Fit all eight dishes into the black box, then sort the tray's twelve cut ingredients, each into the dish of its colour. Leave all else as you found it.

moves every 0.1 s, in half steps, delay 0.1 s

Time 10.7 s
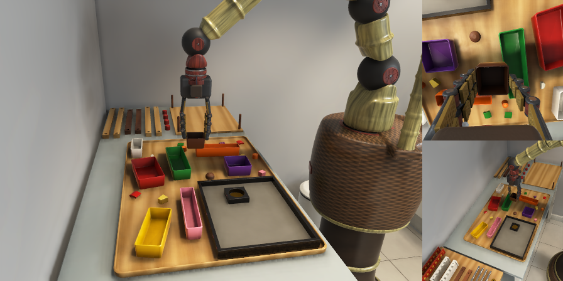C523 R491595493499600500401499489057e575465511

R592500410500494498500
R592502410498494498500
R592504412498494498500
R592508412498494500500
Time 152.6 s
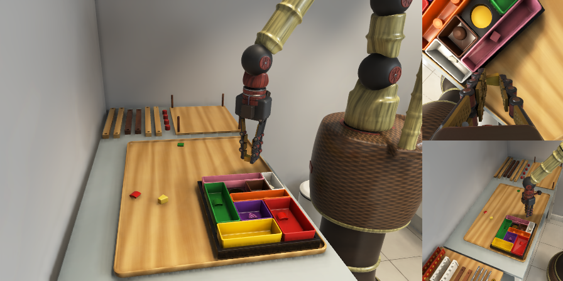C523 R531602470500600501412499547023e596458501

R502498367496454499500
R502502367498456500500
R502504365498456500500
R500506365496458501500
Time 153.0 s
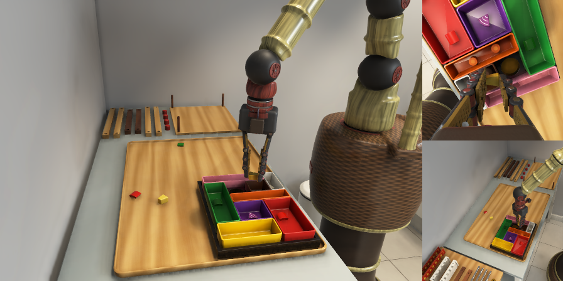C523 R531602442500600501401500517023e593463488

R501508369496460501500
R501512379498466500500
R502516392498472500500
R502514418498484502500
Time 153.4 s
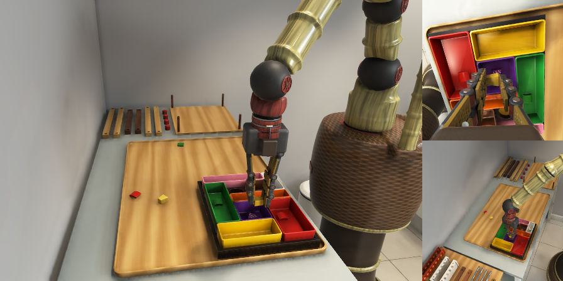C523 R531604415500600501401500489023e590471473

R501510449498492502500
R501504478
hold
hold
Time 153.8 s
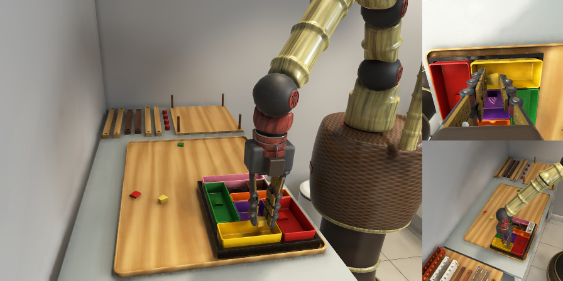C523 R530607402499600501402500481023e589477466

R502498502498500500500
hold
hold
R504504501
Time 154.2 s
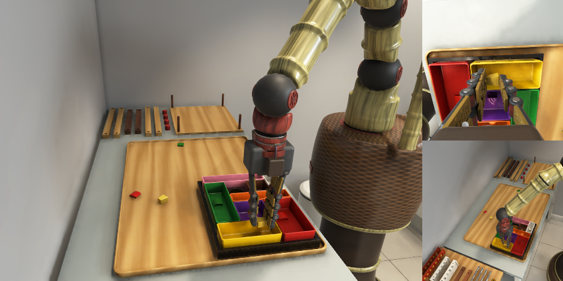C523 R530607402500600500402500481023e589477466

R506514501
R505526503
R502530502
R502530502
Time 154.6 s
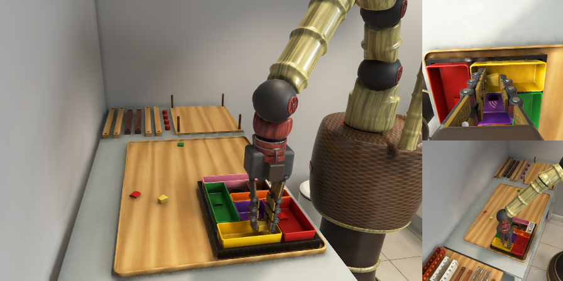C523 R531612402500600500402500481023e587479464

R504526501
R504516501
R502506500498500502508
R502500502
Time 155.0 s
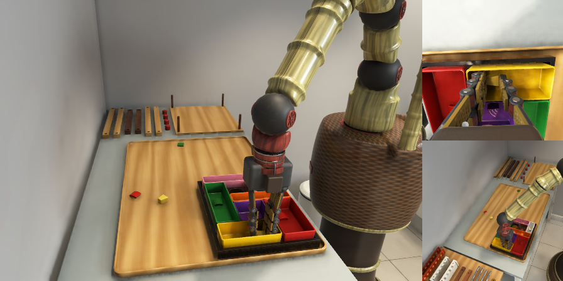C523 R531617402500600500402500481023e586481463

R503498505500500500500
hold
hold
hold
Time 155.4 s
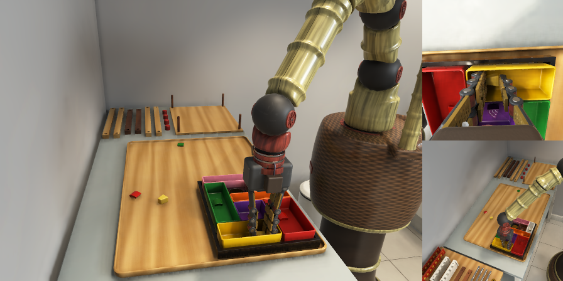C523 R531617402500600500402499481023e586481463

hold
hold
R502498500
hold
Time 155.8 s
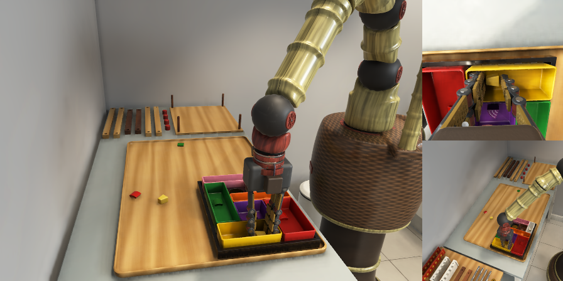C523 R531617402500600500402500481031e586482463

hold
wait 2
R502482502
R502466502
R502450502
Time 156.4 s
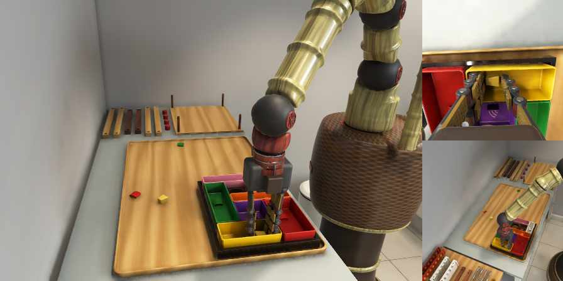C523 R531617402500600500402500481031e587481463

R501448504500500500507
R482450514500496500500
R459458528500492500500
R430470546500482500500
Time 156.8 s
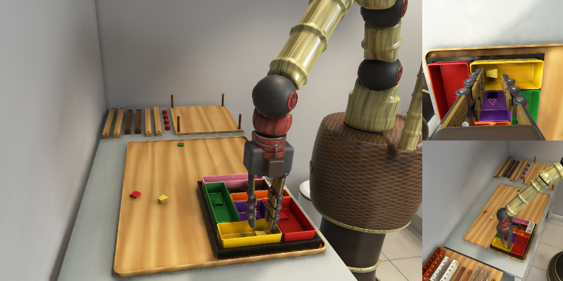C523 R529607403499600499402499480031e588476467

R410480560500470498500
R396490569500464500500
R394496570500462500500
R396502570502462500500
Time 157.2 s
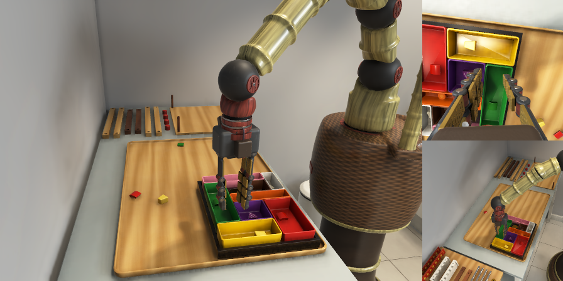C523 R509603416500600499409500460038e577479474

R396504570502462502500
R396508570500464502500
R396512569500466502500
R403516564500470502500
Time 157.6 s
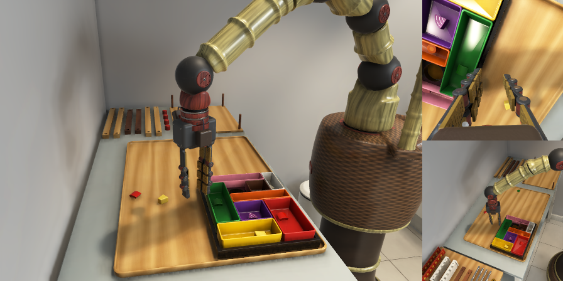C523 R486605430501600500422500437038e564487479

R418518555502476502500
R442516540502484502500
R464512524
R485504513
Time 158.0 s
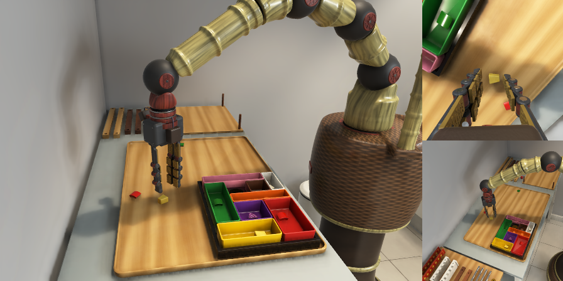C523 R470609440501600500433501426038e556495482

R499498506500500502500
hold
hold
R502514500500498502500
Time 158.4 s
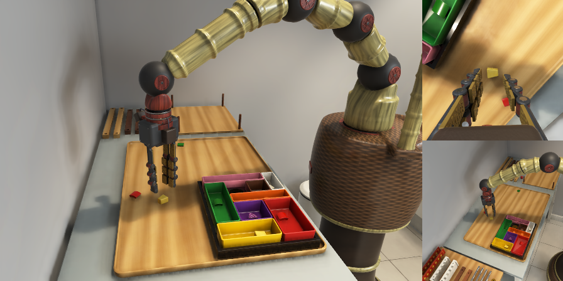C523 R469609441500600500433500425038e556495483

R504532501500496502500
R506544501500496500500
R504538501
R502526502
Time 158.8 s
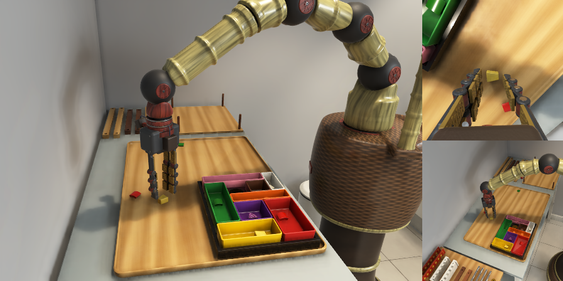C523 R469615441500600500435500424038e555498482

R502514502
hold
hold
hold
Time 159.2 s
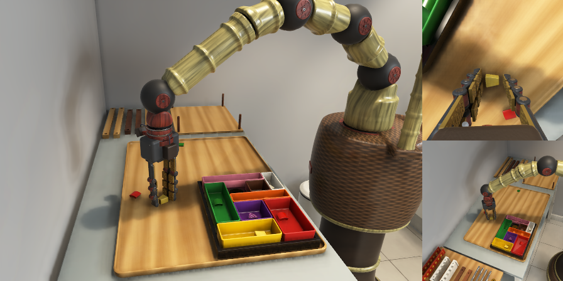C523 R469620441500600500435500424038e554501482

R504496501500500500483
hold
hold
hold
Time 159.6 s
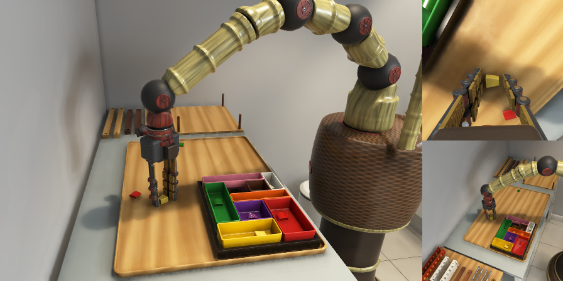C523 R469620441500600500435500424034e554501482

hold
hold
hold
hold
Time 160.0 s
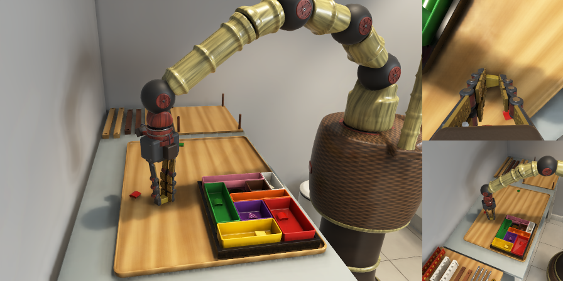C523 R469620441500600500435500424023e554501482

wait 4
R503494503
hold
hold
hold
R504474501
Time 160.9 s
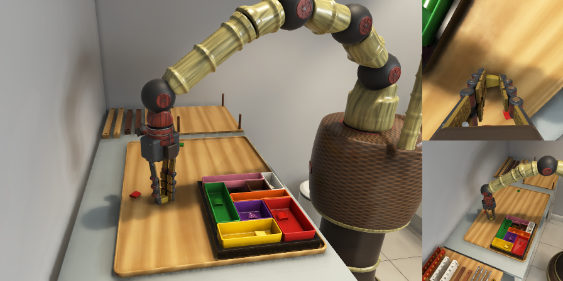C523 R469620441500600500435500424023e554500482

R507450497
R525426479500508502500
R553422459500518500500
R578434438500530500500
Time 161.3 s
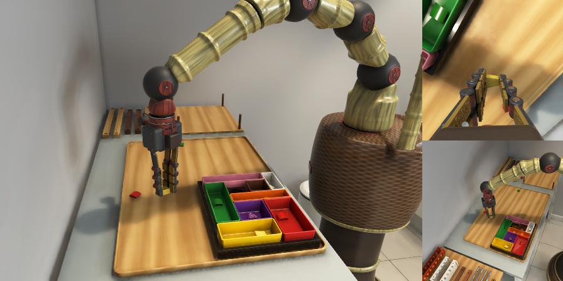C523 R474608437499600500431499428023e559492481

R593456425500538500500
R599476418500542500500
R597486416500546498500
R599498416498546498500
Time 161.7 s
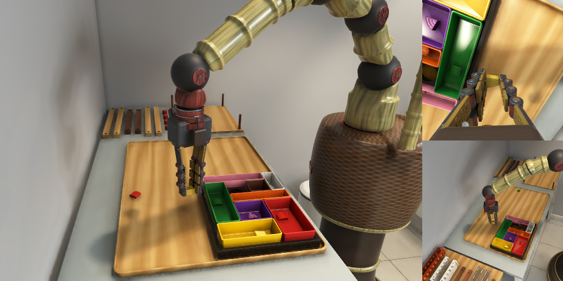C523 R491602422498600500415499448023e568485476

R599504418498544500500
R594510423500538500500
R583514433500530500500
R560518452498520498500
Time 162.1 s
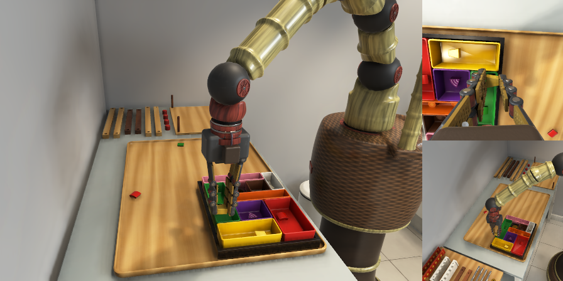C523 R512605404499600500403499477023e580482466

R537514472
R515506489498504500500
hold
hold
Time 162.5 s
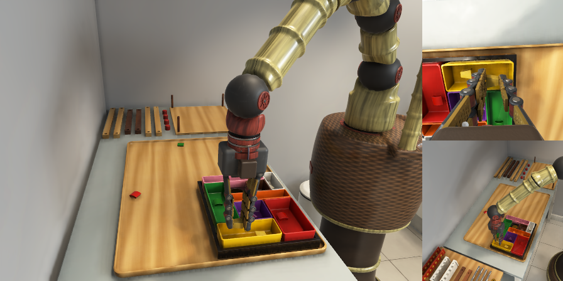C523 R517607400499600500402499482023e581483464

hold
R504504501
R504514501
R504524501
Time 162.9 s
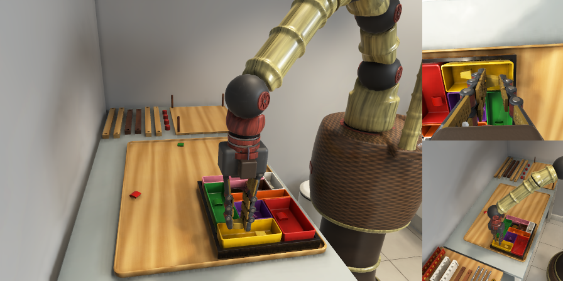C523 R517609400499600500402499482023e581484463

R502530502
R502530502
R502526502
R503514503
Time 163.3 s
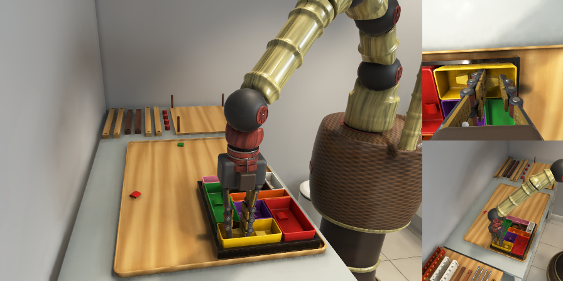C523 R517615399499600500402499482023e579487462

R503508503500500500508
hold
hold
hold
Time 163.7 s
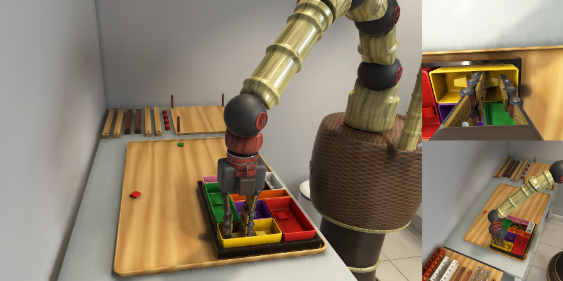C523 R517617399500600500402499482025e579488461

hold
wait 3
R503482503
R503466503
R502450500
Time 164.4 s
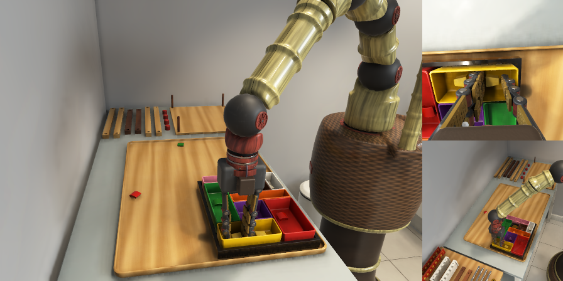C523 R517616400500600500402500482031e579487462

R501448506500500500507
R494452525
R486462554
R474472586
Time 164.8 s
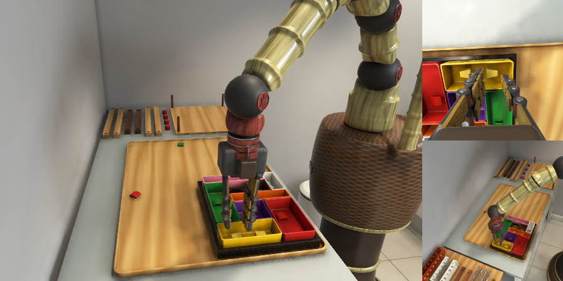C523 R516606403499600500402499482032e581480467

R466480611
R463486625500502498500
R463488627
R463492627502502500500
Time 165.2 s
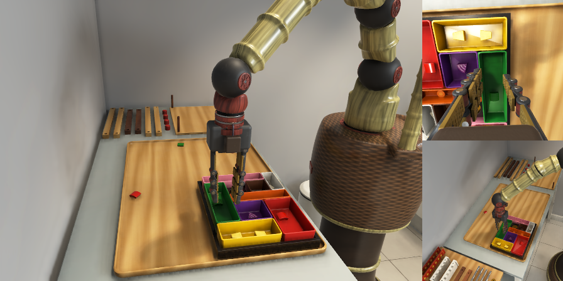C523 R508602425500600499402500482038e579474480

R463496625502502500500
R461496624502504500500
R461496626
R463498627502502500500
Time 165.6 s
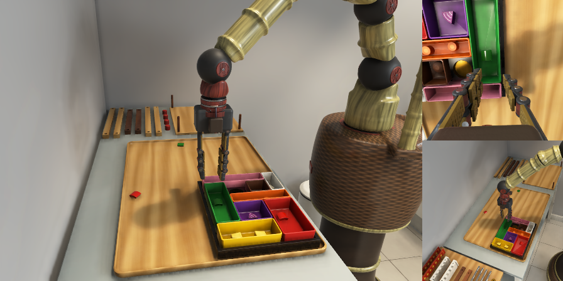C523 R501602448500600499401500484038e577472489

R463500627502502500500
R461502626
R461502626502502502500
R461504626502504500500
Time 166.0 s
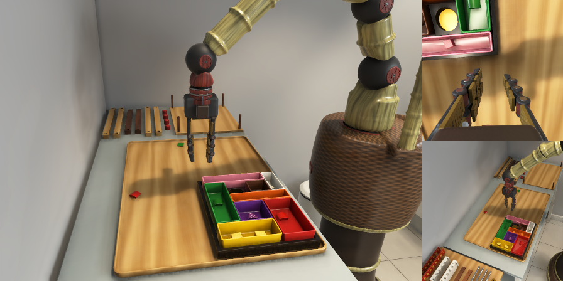C523 R493603474500600499401500485038e573471501

R463504627
R461506626502502500500
R461506624502502502500
R463508625
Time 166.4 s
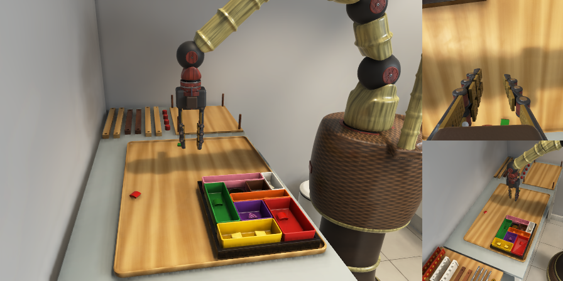C523 R484604501500600500401500487038e568472513

R464510623502502500500
R465510615502502500500
R469512602
R476510577
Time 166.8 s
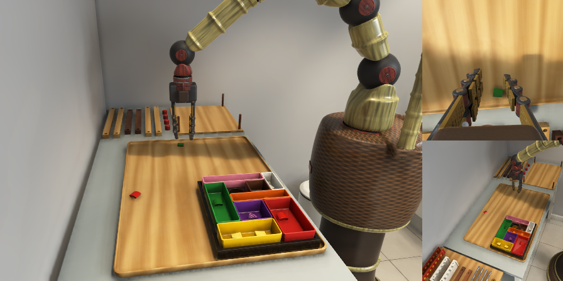C523 R476607526500600500401500488038e562477525

R487508548
R495502521
R501498506
hold
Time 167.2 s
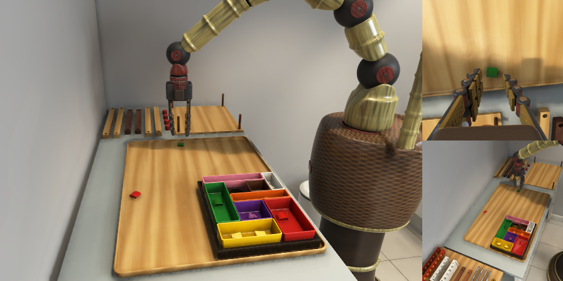C523 R473609537500600500401500489038e559480530

hold
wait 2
R502498502
hold
R502498500
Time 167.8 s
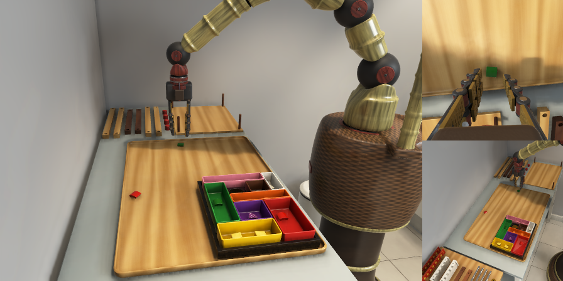C523 R472609537500600501401500489038e559480530

hold
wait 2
R503500503500510500500
R503506503500518500500
R503516503500518500500
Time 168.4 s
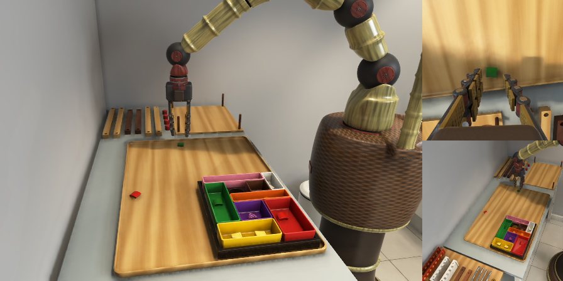C523 R473610537500600501400500495038e559481530

R503526503500514502500
R503534503
R504536501498504500500
R502526500
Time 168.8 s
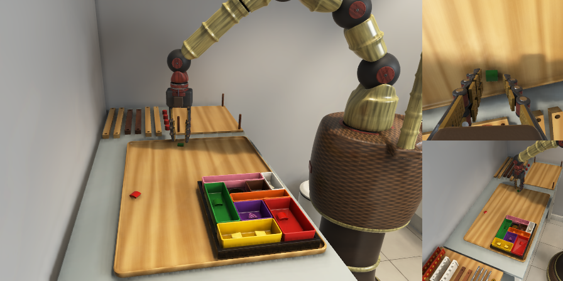C523 R473616538500600501400500501038e557483530

R504514501500500500500
R502502502
hold
hold
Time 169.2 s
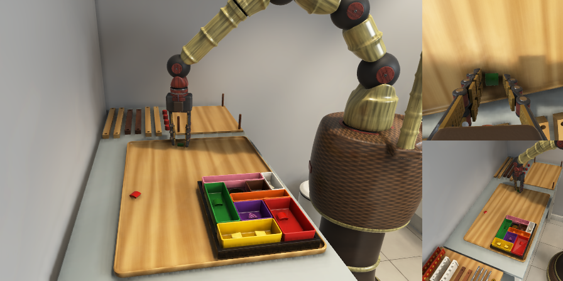C523 R473620537500600500400500502038e556486531

R502496500500500502483
hold
R504496501500500500500
hold
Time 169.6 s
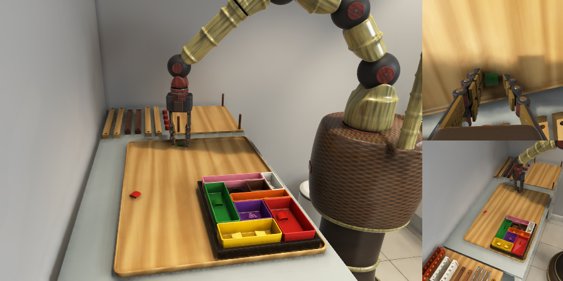C523 R473620537499600500400499502036e556485531

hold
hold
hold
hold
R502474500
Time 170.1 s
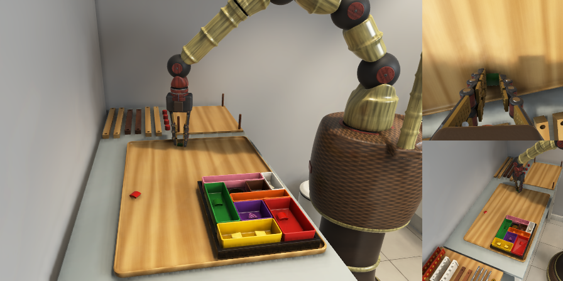C523 R473620537500600500400500502023e556486531

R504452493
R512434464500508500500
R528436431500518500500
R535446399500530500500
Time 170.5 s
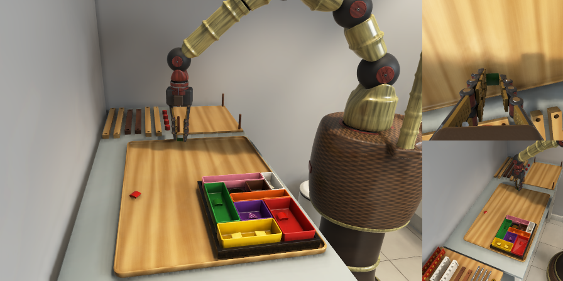C523 R474612535500600500400500503023e559481529

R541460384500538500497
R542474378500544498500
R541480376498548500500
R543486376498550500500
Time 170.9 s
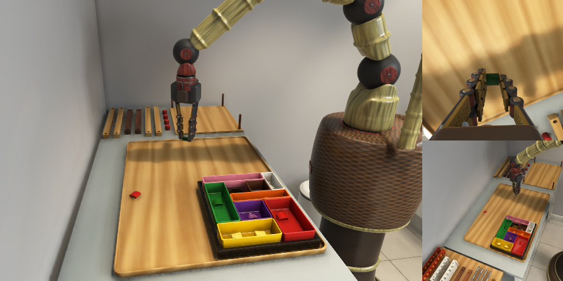C523 R482603508499600501405499533023e568472515

R543490376498550500500
R543492374498550500500
R543496374498550500500
R543498374498548500500
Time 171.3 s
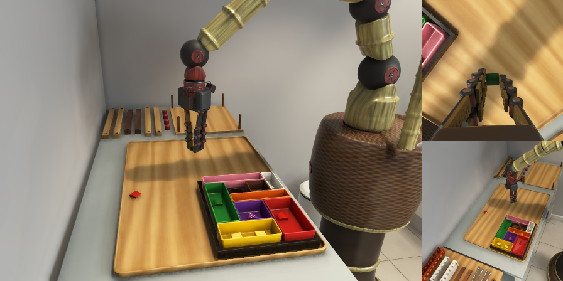C523 R489602485499600501420499560023e572470506

R543500376498548500500
R543500376498548500500
R543504374498548500500
R543506374498546500500
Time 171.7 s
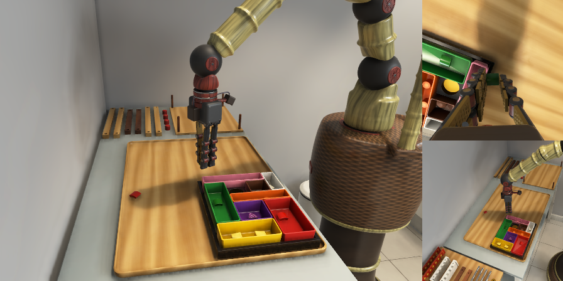C523 R498602459499600501446499584023e576471494

R543508376498542502500
R538510386498536502500
R535512399498528500500
R525512426498518500500
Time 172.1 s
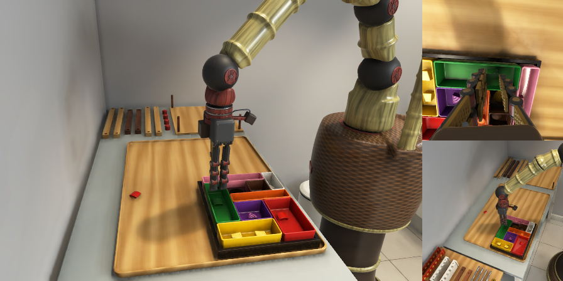C523 R507605430499600501476499597023e579476478

R517510453
R509504479
hold
R502496502
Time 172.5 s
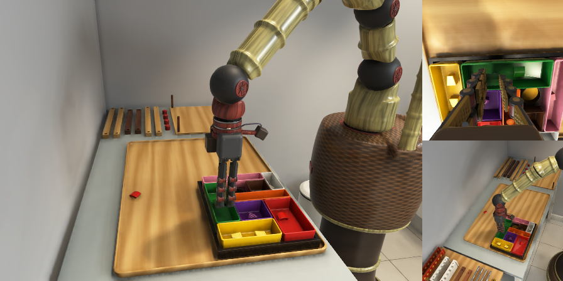C523 R510607421499600500481500598023e579478475

R502496502498500500500
hold
hold
R502506500
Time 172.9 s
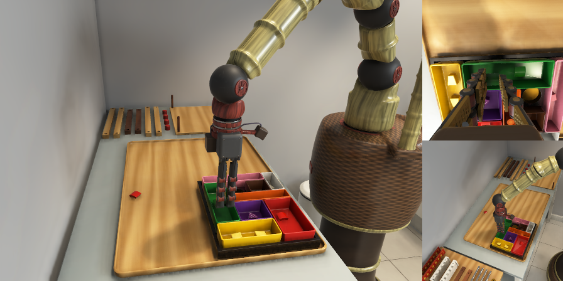C523 R510607421500600500481500598023e579478475

R504516501
R503526503
R502530502
R502530502
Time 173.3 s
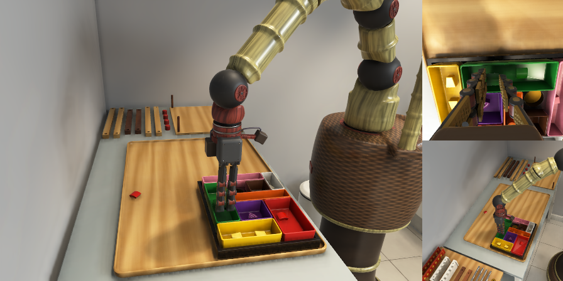C523 R510610421500600500481500598023e578479474

R502524500
R504514501
R503506503500502502507
R503500503
